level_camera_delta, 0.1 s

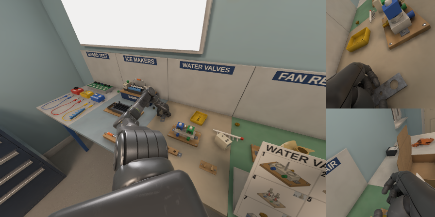R 552 246 146, 27 57 77, 94 0 -33, 19, tips 17 23 106, 17 71 108, 6 43 74, -10 40 66, -21 39 59. L -15 584 633, 0 100 0, -97 0 23, 16, tips 17 -25 106, 17 -68 107, 6 -44 72, -10 -40 64, -21 -39 58. Base. Head 72 38. Camera 579, -2 62 78, 100 4 0

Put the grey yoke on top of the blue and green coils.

R500500500500500500501t500500500m500500500r500500500l501500499 L499500499500500500485t500494498i501507498m500500497r500500497l501500498 B500500500 E500500
